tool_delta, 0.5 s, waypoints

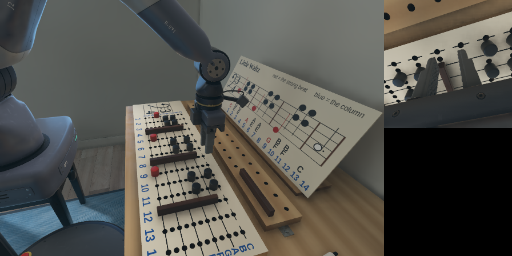R 45 329 467, 0 100 -1, 27 -1 -96, 30. Base. Camera 383, 1 50 86, 100 -1 0

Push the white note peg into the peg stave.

R603338501501500500500 B500500500
